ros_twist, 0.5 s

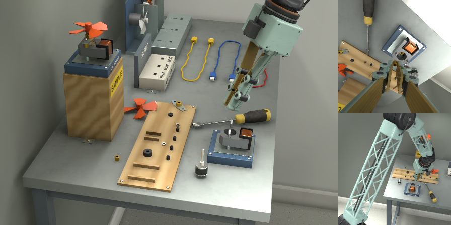R 675 -290 142, 35 19 -92, -49 87 -1, 10. Camera 622 938 841, 15 -84 -52, -98 -19 2

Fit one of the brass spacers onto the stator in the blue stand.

twist: {linear: {x: -0.002, y: 0.001, z: -0.030}, angular: {x: 0.00, y: 0.00, z: 0.00}}
gripper: {position: 0.000}
